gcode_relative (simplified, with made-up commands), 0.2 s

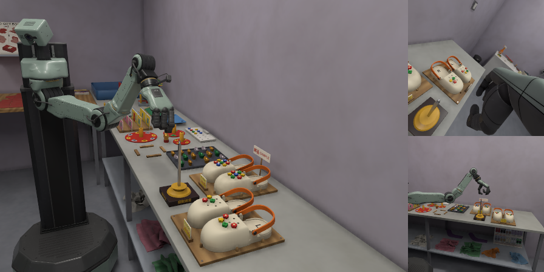R 742 373 303, 0 0 -100, 99 12 0, 13, tips 22 34 129, 23 79 131, 8 53 89, -13 49 80. Base. Camera 1780 31 667, -85 42 -33, 43 90 4

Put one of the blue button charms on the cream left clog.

G91 G1 X0.0 Y0.0 Z0.0 A0.0 B0.0 C0.0 S13.4
M100 (base) -30.2 0.0 0.1
